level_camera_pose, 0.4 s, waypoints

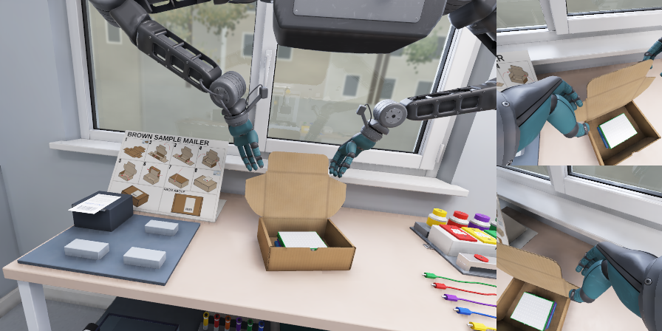R 313 183 695, -40 84 -37, -11 36 93, 40, tips 15 19 125, 21 74 126, 4 75 126, -13 75 122. L 47 164 620, 46 84 -28, 4 -33 -94, 38, tips 15 -21 124, 21 -73 125, 4 -74 125, -13 -75 122. Base. Camera 1230, 2 27 96, 100 -9 0
R578546424460584463489536593040t500500500i500500500m500500500r500500500 L512541405546584472504467406038t500500500i500500500m500500500r500500500 B500500500

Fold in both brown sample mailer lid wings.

L510544416549583472508464407041t500502500i500499501
